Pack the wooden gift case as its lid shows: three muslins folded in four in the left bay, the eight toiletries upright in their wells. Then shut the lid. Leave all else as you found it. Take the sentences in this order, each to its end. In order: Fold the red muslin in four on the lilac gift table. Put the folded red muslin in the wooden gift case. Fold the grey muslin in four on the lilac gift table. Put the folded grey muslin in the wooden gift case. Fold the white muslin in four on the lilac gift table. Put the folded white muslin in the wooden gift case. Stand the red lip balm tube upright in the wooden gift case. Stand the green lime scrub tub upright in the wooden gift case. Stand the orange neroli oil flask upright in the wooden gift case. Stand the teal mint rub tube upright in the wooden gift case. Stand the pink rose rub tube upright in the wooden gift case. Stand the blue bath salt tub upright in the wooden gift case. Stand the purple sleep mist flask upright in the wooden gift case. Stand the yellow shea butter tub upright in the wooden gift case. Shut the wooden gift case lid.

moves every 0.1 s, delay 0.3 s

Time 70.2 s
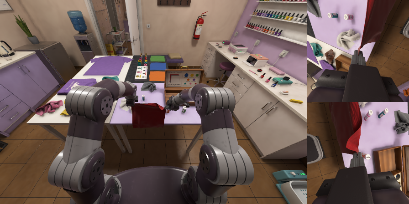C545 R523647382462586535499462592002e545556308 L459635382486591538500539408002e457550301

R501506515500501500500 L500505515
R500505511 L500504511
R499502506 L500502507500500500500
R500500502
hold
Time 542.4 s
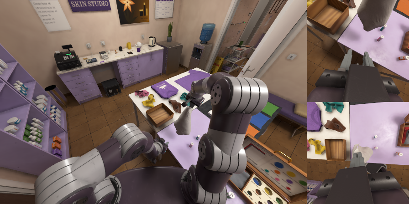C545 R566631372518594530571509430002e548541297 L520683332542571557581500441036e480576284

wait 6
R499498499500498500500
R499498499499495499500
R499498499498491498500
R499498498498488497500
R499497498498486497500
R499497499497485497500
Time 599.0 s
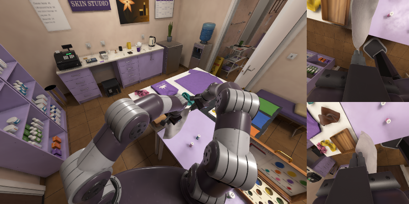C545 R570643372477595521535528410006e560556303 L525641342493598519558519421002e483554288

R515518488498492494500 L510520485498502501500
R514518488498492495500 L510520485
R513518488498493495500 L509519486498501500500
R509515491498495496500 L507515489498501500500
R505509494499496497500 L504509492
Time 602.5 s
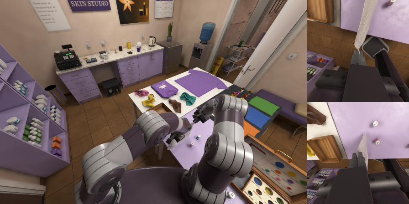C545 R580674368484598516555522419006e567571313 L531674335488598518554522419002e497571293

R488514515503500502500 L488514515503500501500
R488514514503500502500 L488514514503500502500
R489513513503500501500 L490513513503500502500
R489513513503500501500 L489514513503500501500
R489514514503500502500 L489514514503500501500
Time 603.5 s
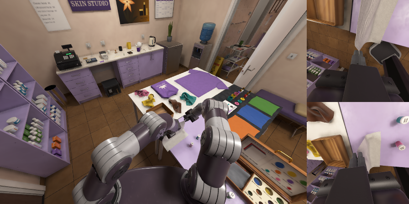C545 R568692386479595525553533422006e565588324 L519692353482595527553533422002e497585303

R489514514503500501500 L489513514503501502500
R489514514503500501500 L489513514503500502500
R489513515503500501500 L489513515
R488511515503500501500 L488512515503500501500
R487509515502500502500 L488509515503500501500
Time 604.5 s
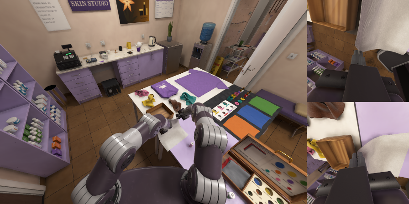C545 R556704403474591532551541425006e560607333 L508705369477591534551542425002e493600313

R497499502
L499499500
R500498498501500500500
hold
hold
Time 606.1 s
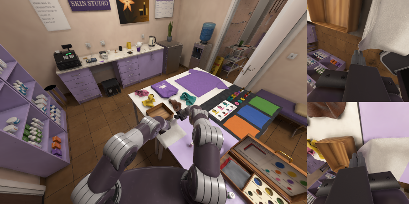C545 R556713403472590534551544426006e561615333 L507712370475590536550544426002e494608313

R507510487 L507510488
R508510486 L506510487
R508510486e505508493 L506509487
R507508486e505508493 L507509488e503504497
R507508486 L507509488
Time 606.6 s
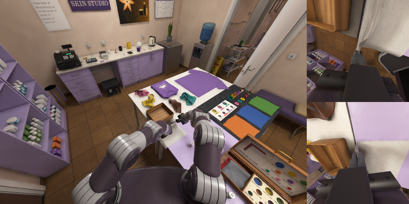C545 R559719398472590535551544426006e563618330 L510718365475590536550544426002e497613310

R508508487 L507509487
R508508486 L507508487
R508508485 L507508487
R508507486499501500500 L507508487
R507507486 L507508487
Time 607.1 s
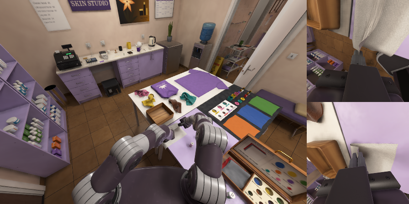C545 R565724390472590535551544426006e566621326 L515724358475590536550544426002e501616307

R507508486 L507507487
R507507486 L507507487
R507506487 L507507487
R506504490 L505505490
R503503493 L503503494
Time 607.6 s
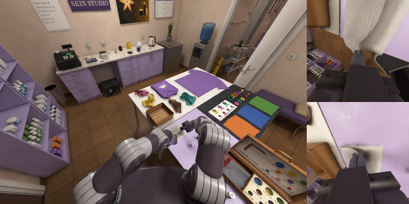C545 R569729383472590534550544425006e569623323 L520729352475590536550544426002e504621303

hold
L499499499
hold
hold
R500499497 L500499498
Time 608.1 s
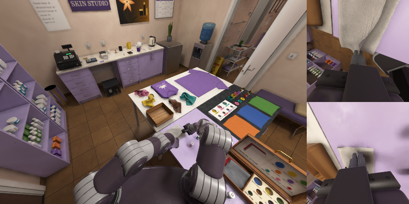C545 R571731380473590534550543425006e570624322 L521731349475590536550544426002e505622302

R501500496501499500500 L501500497
R502500495 L502501496
R502500495501499500510 L502501496500500500510
R501500496500500500505 L501500496500500500509
R501499496500500500511 L500499496500500500513
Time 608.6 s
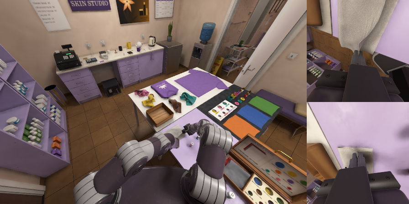C545 R572731379472590535551544426006e571624321 L522731348475590536550544426006e506623301

L500499497
R500498497500500499504 L500498498500500499513
R501496496 L501496496
R502493494499500499500 L503493494
R504487492 L505487491499500499500
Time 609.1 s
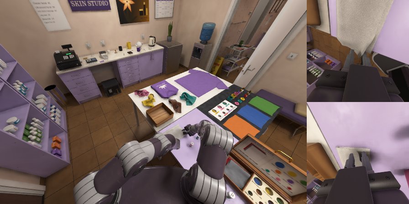C545 R573731378473590535551544426028e571624320 L523731347475590536551544426028e506623301

R506483490499500499500 L506483488498500499500
R506480490498500499500 L505481490498501499500
R504478490497500499500 L502480493498502498503
R502477490497500498500 L499481495498503497500
R501476491497500497500 L496482496498505497500
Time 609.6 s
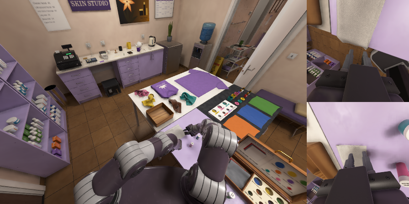C545 R576723374474591532551541425028e573616319 L526723343478591534551541424028e507615299

R500474490496500497500 L493482495498506496500
R499473489495500498500 L491481494497506496504
R497470489496499498500 L489480494497506496500
R496468489496499498500 L487480494498506496500
R495468489496500498500 L485481494498505496500
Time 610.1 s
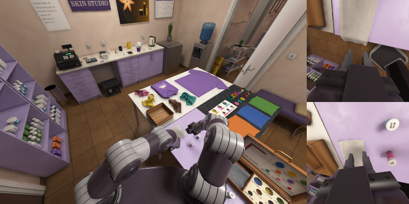C545 R577711369478594527553535422028e572601317 L524714340487594532546535418035e503601299

R494469489496500498500 L484482495498505497500
R495475492497500498500 L486486497498504498500
R496483495498500499500 L490491498499502499503
R498492497 L495495499499501499500
R499497498
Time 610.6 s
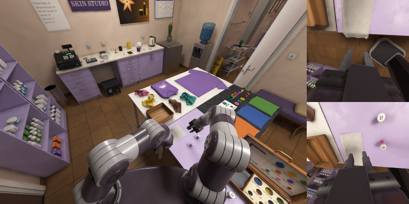C545 R575696364482596521554528421028e569585314 L517705338496595530539529413035e495589299

hold
hold
hold
hold
R499497499 L501502499500502499500
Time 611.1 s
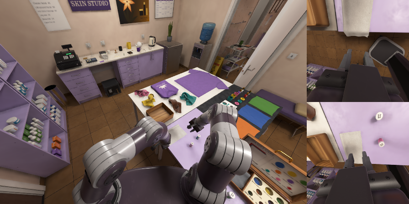C545 R575694363482596520554527421028e568583314 L516704338497596529539528412038e494587299

R499496498 L504505500500505498500
R499494495499500499500 L506509500499508495500
R499492494 L508511500498511493500
R499490493 L507512499498513492500
R500490493 L507510499498514492503
R500490493 L505507498498514492500
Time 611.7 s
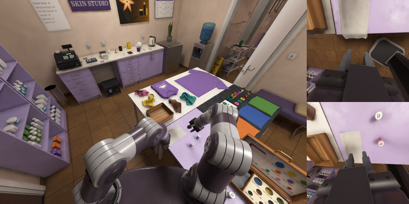C545 R574692362483597519555526420028e567581313 L518707339505596528532525408038e493590300

R500490493 L504504498499513491500
R499491492 L503502499501512491500
R499490492 L501501498503512490500
R500490492 L500500497504513490500
R500490492 L499499497504513490500
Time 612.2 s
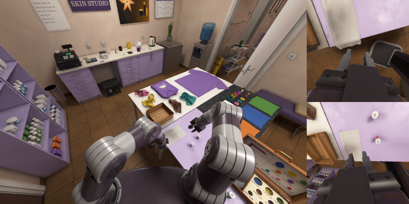C545 R575687358483597519555526420028e567576309 L522712338526594521510519402041e487595303

R500490493 L500499498504512490500
R500490493 L500499498505511490503
R500490493 L499500499506510490500e487510500
R500490492 L498499500508509490500
R500490492 L497498500509509490500e489510503
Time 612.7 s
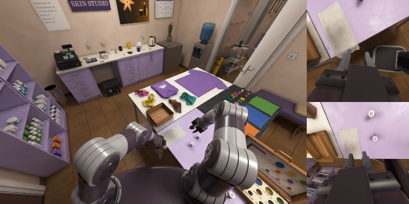C545 R575682354483597519555526420028e566571305 L522712338549585519490528404044e477601300

R499490492 L497498499509509490500
R499491493 L497499500509509490500e490511508
R500491493 L496500501510508491500
R500491493 L495500502511506491500e491513507
R500490492 L495500502512505491503e492513509
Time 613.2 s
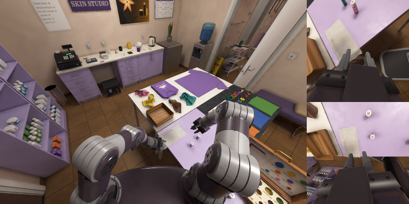C545 R576678351483597519555526420028e565568302 L522712338565573521481543412044e471607302

R500490492 L494500502513505491500e492515509
R499490493 L494500502513505491500
R499491493e498496497 L494500503513504492500e491519507
R500491493 L495500504513503492500
R500491493 L495500504514502493500
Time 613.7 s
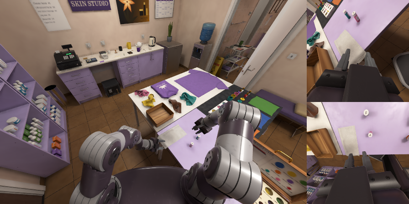C545 R576673348483597519555526420028e564563297 L519712340579555527480565427047e466615306

R500491493 L494500505515501493500
R500491493 L494500505515500493500
R499491493 L494499505514500494503
R499492493 L494499504514500494500
R500491494 L493499504515499494500
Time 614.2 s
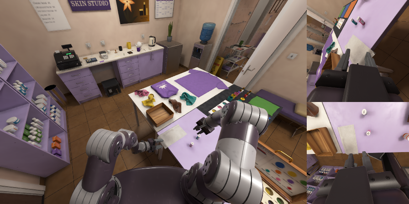C545 R577668344483597520555526420028e563560294 L516713343587535535487584448047e462626307

R500491493 L493499504515497494500
R500491493e500491498 L493499504515496495500
R500492493 L493499502515496496500
R500492494 L492499502515495496500
R500492494 L492499501514495496500
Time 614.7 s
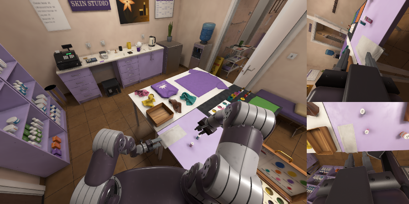C545 R577664341483597520555526420028e562557290 L513713346588513545498597476050e459639305

R500492494e500494496 L492498501513496497500
R499494495e501494499 L494499500510497497500
R499496496e501495500 L496499499507498498500
Re501498500 L498499499
hold
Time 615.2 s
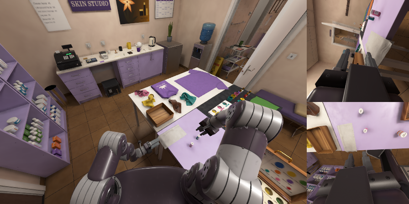C545 R577661339483597520555526420028e562554288 L509713347585496552505600500050e457650301

hold
hold
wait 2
R499503499e501503501 L499503499e501504502
R499510499e501510502 L499510499e501511502
R499518499e501516502 L500518499e501519500
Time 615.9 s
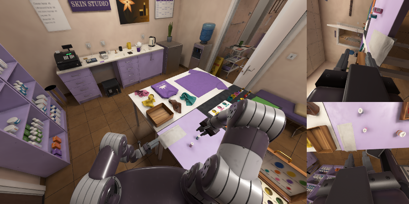C545 R577660338483597519555526420028e562553288 L509713347585493553506600504050e457651301

R500521499e501520502 L500521499e501523499
R500520499e501520501 L499520499e500522499
R499518498e500519500 L499518499e500520500
R499517498e500519500 L499518499e501519500
R499517499e499519499 L499517499e501519500
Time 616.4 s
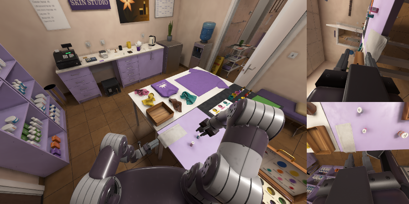C545 R577662338483597519555526420028e563555290 L509715347585493553506600504050e457653301

R499518499e500520500 L500518499e501519500
R499519499e500520500 L500519499e501520500
R500519499e500520500 L499519499e500520500
R500515499e499518498 L499515499e500516501
R499508499e497513496 L500508499e501510502
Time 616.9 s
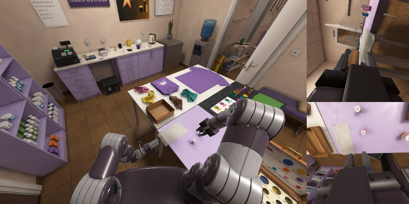C545 R577662338483597519555526420028e562554289 L509715347585493553506600504050e457652301

Re498506497
L499499499
hold
hold
hold
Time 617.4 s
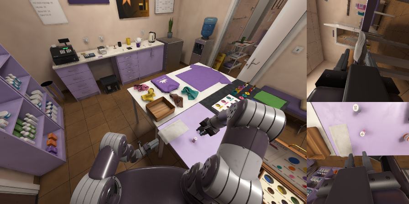C545 R577660338483597519555526420028e562553288 L509713347585493553506600504050e457650301

L501500501
L504501502500500500503
L507501504
L509501506500499500500
L511502507e509503503
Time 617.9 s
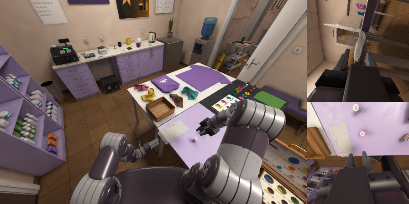C545 R577660338483597519555526420028e562553288 L510714348585493553506600504053e458651301

L511501507e509503504
Re501498502 L513500508e509502504
L514499509
L513500509
L511500506500500500490
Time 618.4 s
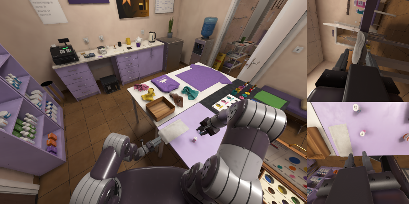C545 R577660338483597519555526420028e562553288 L517714352584493553506600504053e462652303

L506496504
L501495500500500500481
L499494499
L499493500500500500494
L500495500
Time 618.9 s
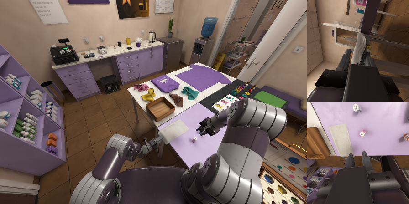C545 R577660338483597519555526420028e562553289 L521713355584493553506600504030e465652304

L500497499
hold
hold
hold
L500499500500500500476
